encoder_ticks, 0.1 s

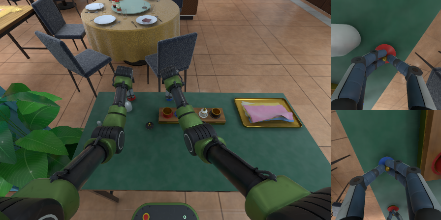R joints -19 45 58 -17 -66 -153, 755 -27 42, 0 0 -100, -99 11 0, 1, tips 0 -10 145, 12 7 146, -12 10 147. L joints -2 42 60 -13 -65 -160, 773 222 30, 0 0 -100, 96 29 0, 1, tips 0 10 145, 12 -7 146, -12 -8 146. Torso joints 528. Base. Head 0 52. Camera 111 1 727, 61 0 -79, 0 -100 0
1837,2558,2704,1853,1296,304,1,0,-10,145,12,7,146,-12,10,147,2029,2529,2735,1903,1312,226,1,0,10,145,12,-7,146,-12,-8,146,528,0,0,2048,2047,2639

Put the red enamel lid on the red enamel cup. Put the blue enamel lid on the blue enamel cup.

1838,2546,2795,1862,1222,280,0,0,-6,143,12,4,145,-12,4,145,2028,2528,2736,1903,1313,226,0,0,3,142,12,-3,144,-12,-2,144,528,0,0,2048,2047,2639
